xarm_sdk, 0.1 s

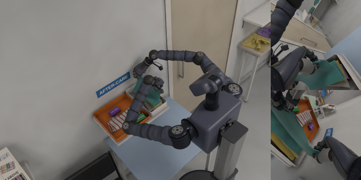R 693 11 497, 47 4 -88, -9 100 0, 0, tips 16 42 123, 21 57 126, 4 54 124, -12 50 121, -27 51 110. L 494 3 496, 27 2 -96, -7 100 0, 1, tips 16 -41 123, 20 -57 125, 4 -57 125, -13 -53 122, -27 -54 109. Base. Camera -460 776 1763, 60 -37 -71, -63 -77 -13
right.set_servo_cartesian([692.6, 10.9, 497.3, -179.9, 28.0, -174.9])
right.set_gripper_position(0)
right.move_thumb(16.3, 42.1, 123.2)
right.move_index(21.2, 56.8, 126.1)
right.move_middle(3.9, 53.6, 124.4)
right.move_ring(-12.4, 49.7, 121.5)
right.move_little(-27.2, 51.3, 109.6)
left.set_servo_cartesian([493.6, 2.9, 495.8, 180.0, 16.0, -176.0])
left.set_gripper_position(8)
left.move_thumb(16.1, -41.3, 122.7)
left.move_index(20.5, -57.5, 125.1)
left.move_middle(4.1, -57.0, 124.5)
left.move_ring(-12.6, -52.7, 121.9)
left.move_little(-27.2, -54.3, 109.2)
base.move(0.0, 0.0, 0.0)

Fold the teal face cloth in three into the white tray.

right.set_servo_cartesian([692.5, 7.9, 488.8, -179.9, 28.0, -174.9])
right.move_thumb(15.9, 49.9, 120.2)
right.move_index(20.3, 50.2, 123.2)
right.move_middle(4.2, 51.8, 124.2)
left.set_servo_cartesian([493.4, 0.8, 485.8, 180.0, 16.0, -176.1])
left.set_gripper_position(2)
left.move_thumb(16.3, -47.2, 120.7)
left.move_index(20.4, -52.3, 123.7)
left.move_middle(4.2, -55.6, 123.8)
left.move_ring(-12.6, -52.6, 121.9)
left.move_little(-27.3, -54.2, 109.2)
